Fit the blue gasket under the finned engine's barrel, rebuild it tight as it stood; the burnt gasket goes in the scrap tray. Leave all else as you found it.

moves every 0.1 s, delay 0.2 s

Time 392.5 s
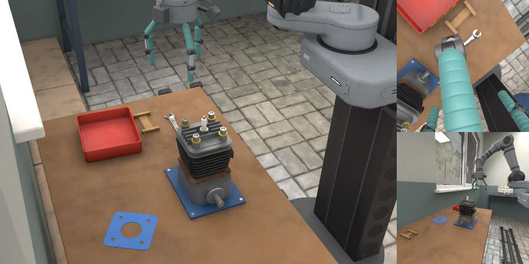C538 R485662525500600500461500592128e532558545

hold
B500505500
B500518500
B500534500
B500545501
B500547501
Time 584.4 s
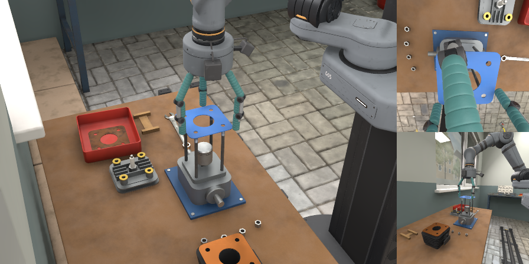C538 R502665471499600499407500537117e539566510

R501503500
R501505500
R500505500
R500505500
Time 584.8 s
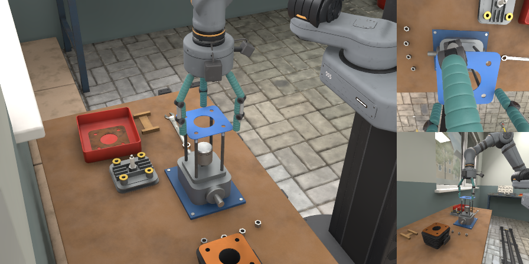C538 R502666471499600499407500537117e539567510

R500505500
R500503500
hold
hold
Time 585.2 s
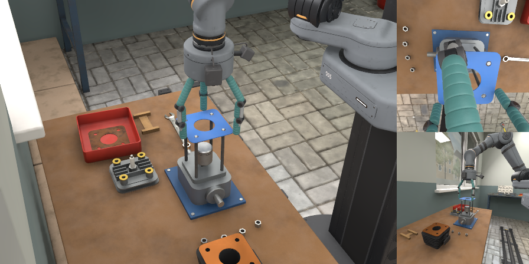C538 R502668471499600499407500537117e538567510

R500510500
R500521500
R500526500
R500526500
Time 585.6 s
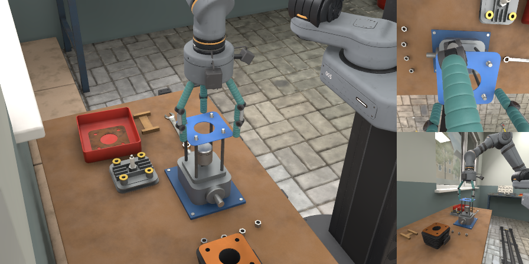C538 R502674471500600499407500537117e537569508

R500526500500500500500
R500526500
R500526500
R500525500
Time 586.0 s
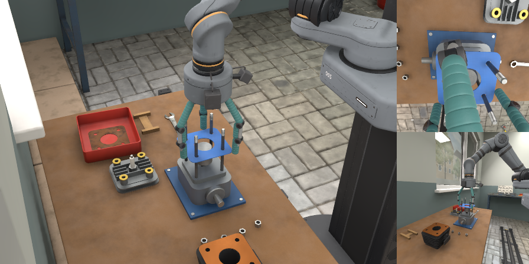C538 R502685471500600500407500537117e533574505

R500521500
R499517500
R500513500
R500510500
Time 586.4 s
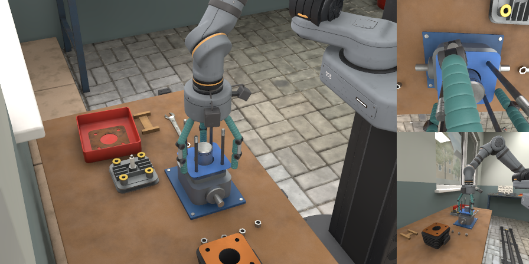C538 R502694471500600500407500537117e530579502

R500506501
Re500504501
R500501500
hold
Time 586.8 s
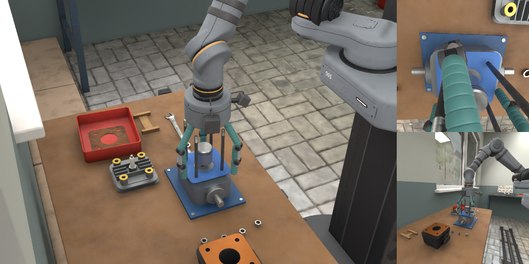C538 R502697471500600500407500538117e530581501

R500501500500500500511
hold
hold
hold
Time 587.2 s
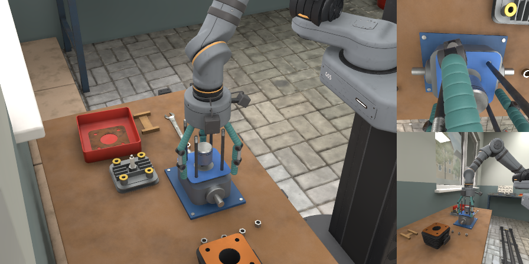C538 R502697471500600500407500537124e530581501

R500498500
R500490500
R500480500
R500471500
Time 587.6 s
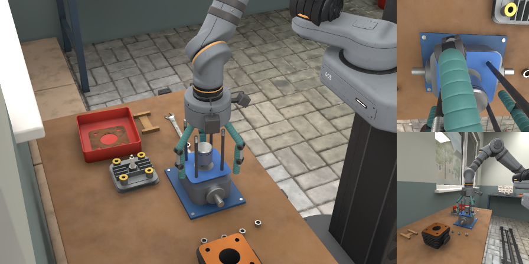C538 R502695471500600500407500537128e531580502

R500465500
R500462499
R500462500
R500462500
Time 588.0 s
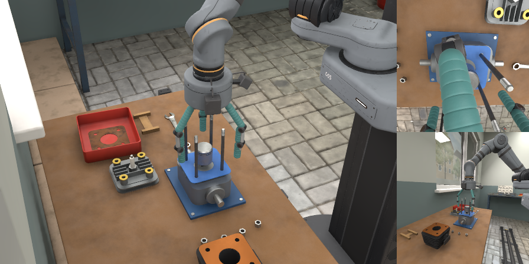C538 R502681471499600499407500537128e535572506

R500464497
R502470484
R505479470
R507490458
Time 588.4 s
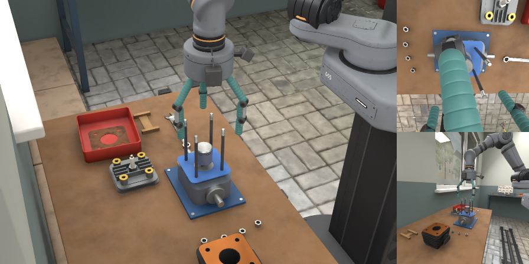C538 R502665468499600499407500537128e539567508

R508499452
R508503450
R508506450
R508513453e496518464
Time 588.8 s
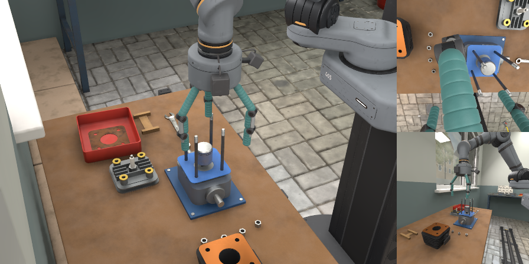C538 R506663448500600500407500538128e538570494

R508521456
R507527460
R506531461499499500500
R506532461
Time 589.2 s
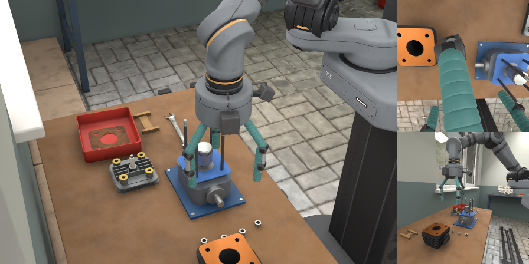C538 R510671429500600501407500538128e536578478

R506532461
R506531463
R506529465
R504523472
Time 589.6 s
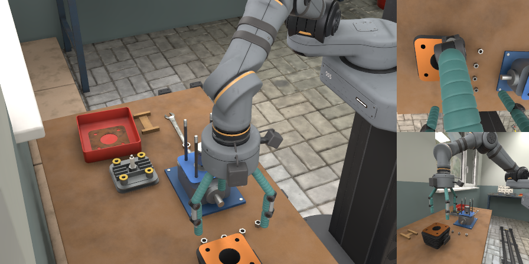C538 R513685412501600501407500537128e535590462

R502516481
R501507491
hold
R500500500
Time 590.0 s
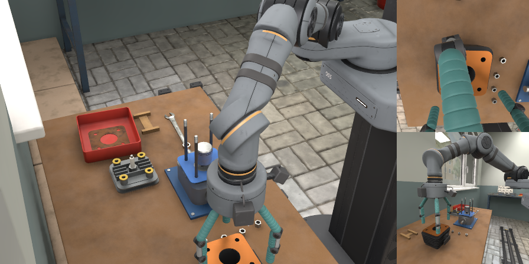C538 R514692403501600501407500537128e536597454

hold
R500502500
R500508501
R500516501
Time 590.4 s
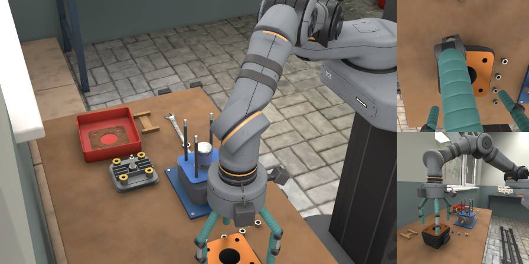C538 R514693403500600500407500537128e536597454

R500520500
R500522500
R500523500
R500522500e498517498
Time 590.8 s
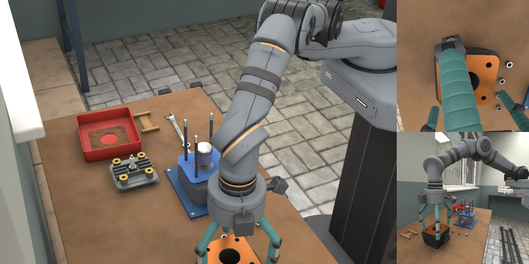C538 R514701403500600500407500537128e535601453

R500520500
R500517500
R500509500
hold
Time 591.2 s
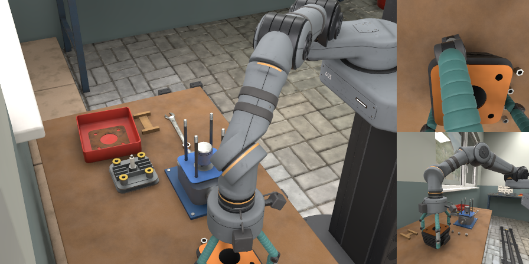C538 R514710404500600500407500537128e534608452

hold
R500500500500500500460
R500500500500500500460
R500500500500500500460
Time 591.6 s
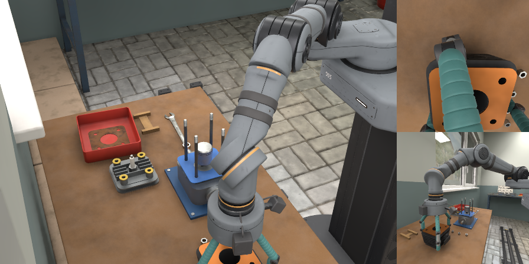C538 R515710404500600500407500537127e534608452

R500500500500500500460
R500501501500500500490
R500501501501500500490
R500501501501500500490
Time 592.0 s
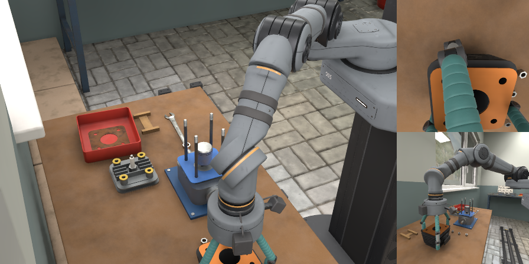C538 R514710403500600499407500537117e534608452

R500502501501500500490
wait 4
R500497501
R500492501
R500487501
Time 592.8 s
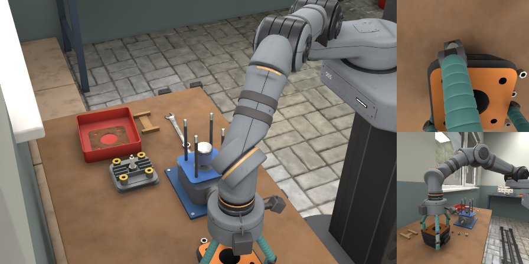C538 R514710403500600500407500537117e534608452

R499481500
R500473503
R499462508
R497459518
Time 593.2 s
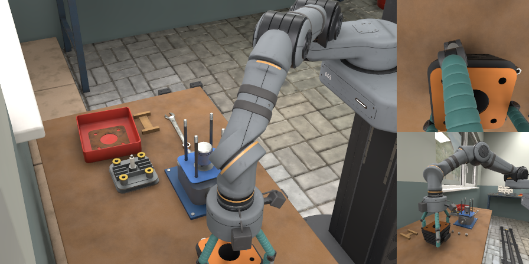C538 R514702405501600501407500537117e535604453

R495460526
R495463530500500500500
R495462530
R496463530
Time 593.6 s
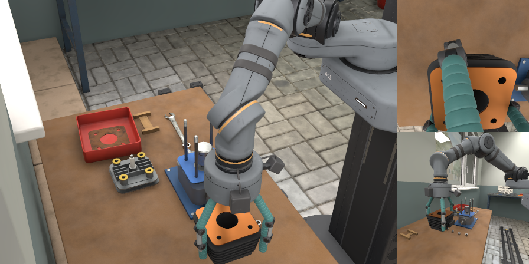C538 R512688414500600500407500537117e535591464

R496463529
R495463529
R495463530
R495463530
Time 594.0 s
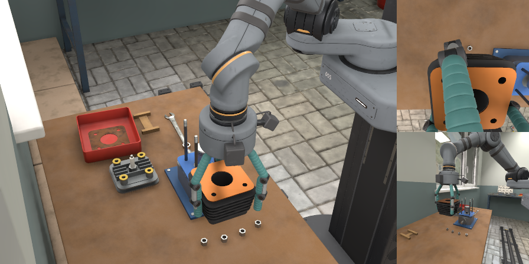C538 R510674427500600500407500536117e536579476

R495465531
R494472536
R493480540
R493488543e502492533
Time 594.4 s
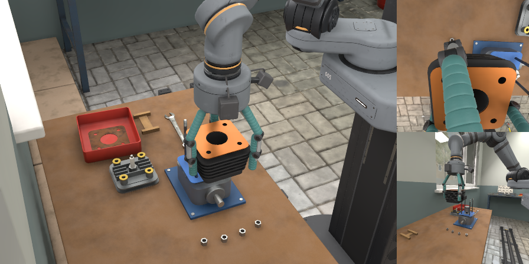C538 R507661441500600500407500536117e538570489

R493493544
R493496545
R493496542500501500500
R495498534
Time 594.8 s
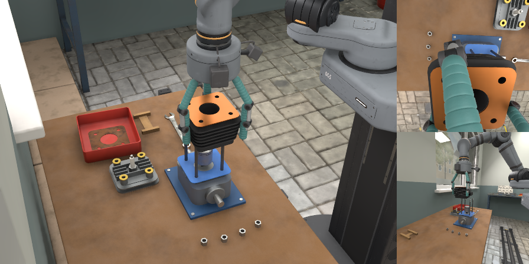C538 R503659460500600500407500536117e539567504

R497500524
R499499511
hold
R501496499
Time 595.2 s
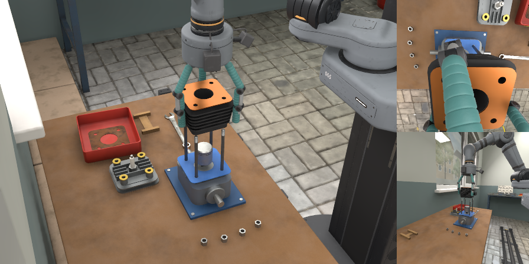C538 R501660471500600499407500537117e540565511

hold
R501496501
hold
hold
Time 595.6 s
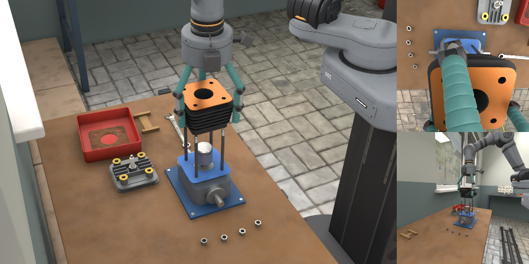C538 R501660471500600500407500537117e540565511

R501495501
hold
hold
hold
R501500500
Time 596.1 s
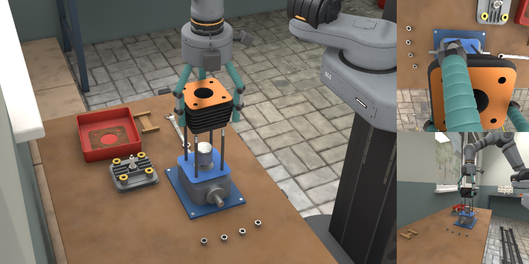C538 R501660471500600500407500537117e540565511

R501502499498501501500
R501502500
R501501501
R501501500
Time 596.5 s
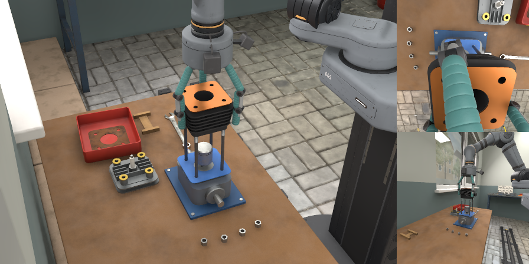C538 R501662471499600498408500538117e540565512

R501501500
hold
hold
hold
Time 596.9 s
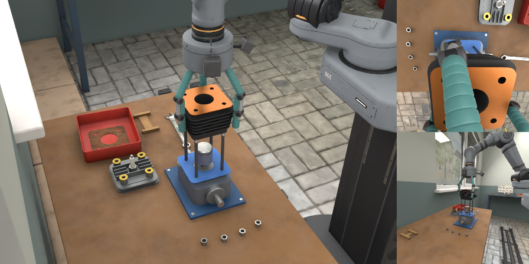C538 R502664471500600498408500538117e540566511

R501503500
R500510501
R501513501
R501511501
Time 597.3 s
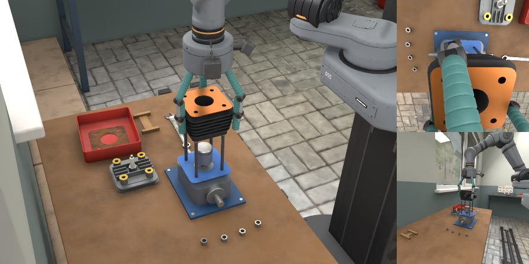C538 R502667471500600498408500538117e539567511

R501512501
R501512501
R500512501
R500511501
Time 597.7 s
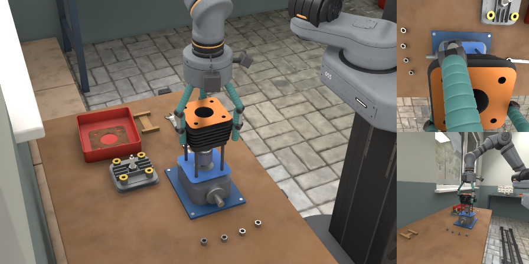C538 R502674471500600498408500538117e537569509

R501508501
R501506501
R501505501
R501505501
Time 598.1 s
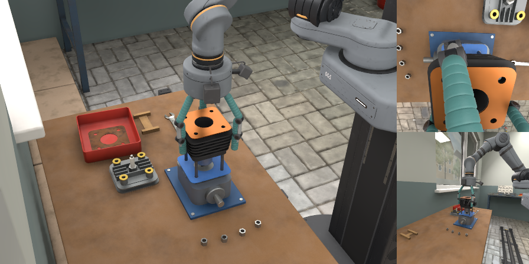C538 R502680471499600498408500538117e535571507

R500506501
R500506501
R500508501
R501509501500500500500
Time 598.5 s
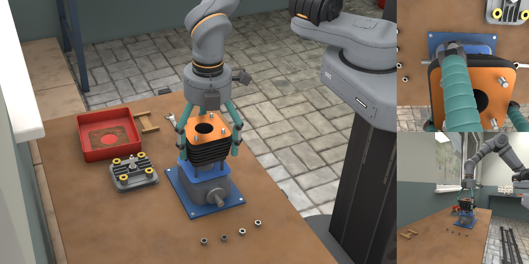C538 R502684471500600498408500538117e534573506

R501509501
R501508501
R500506501
R501504501
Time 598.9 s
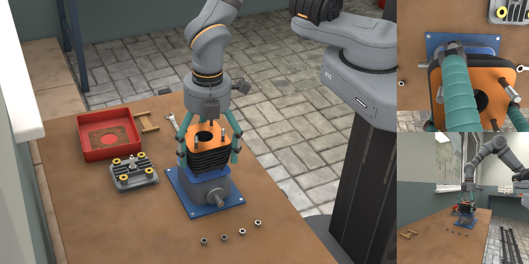C538 R502690471500600498408501538117e532576504

hold
hold
R501500501500500500511
hold
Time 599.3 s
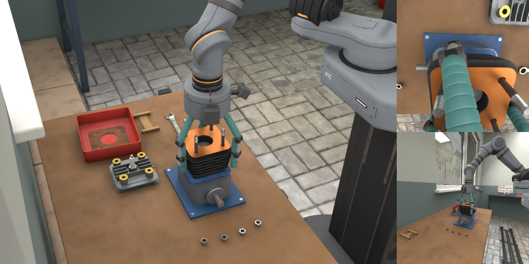C538 R502692471500600498408501538117e531577504

hold
hold
R500499500
R500489500
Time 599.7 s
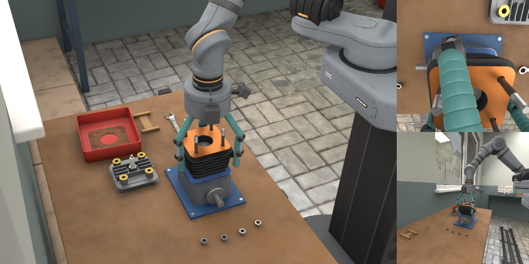C538 R502692471500600498408500538128e531577504

R500476500
R500466500
R500460500
R500457500
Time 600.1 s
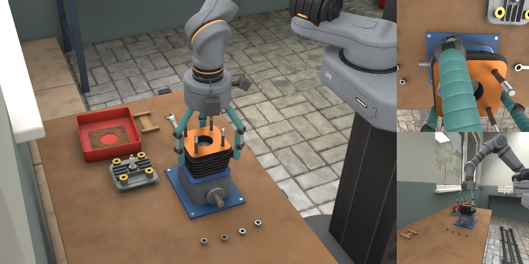C538 R502682471499600498408500538128e534572507

R499457500501501499460
R491463502501503499460
R481471504501507500460
R470483506501511499460
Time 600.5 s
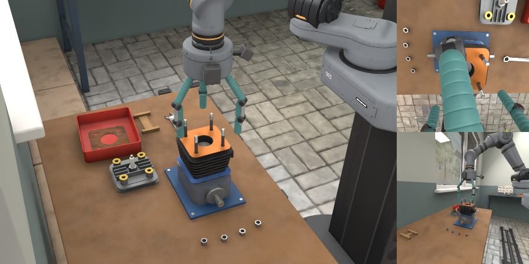C538 R500664471500600498408501540121e538566511

R462494508501513499460e477513497
R459501509501514500460
R459503510500515500460
R461506509500515500460
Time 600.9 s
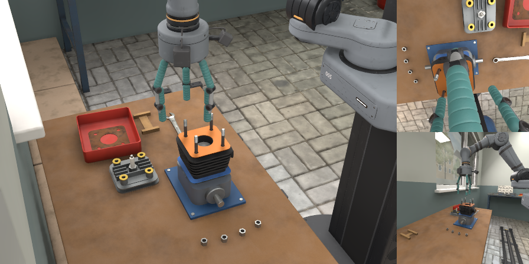C538 R485660474500600499417501556086e530570510

R464513508501516501460
R470523506501516501462
R475531505500515501500
R478535505500514501500
